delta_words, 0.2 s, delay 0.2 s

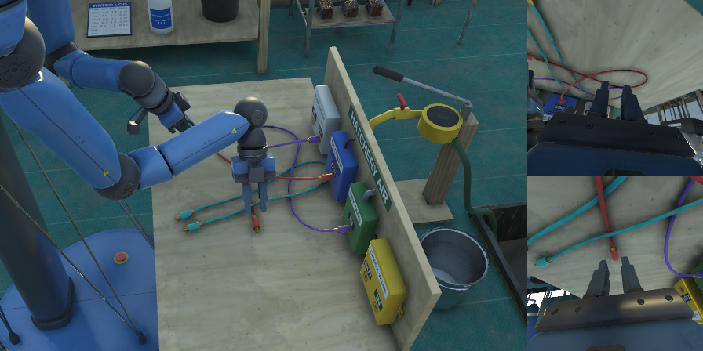R 27 1010 800, 8 89 -45, 98 0 18, 25. L -135 946 980, 46 86 20, -40 0 92, 25. Base. Camera 1864, 3 75 66, 100 -5 0

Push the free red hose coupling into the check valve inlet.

R right 2 down 35 near 8 tipaway 0 L right 0 B500500500
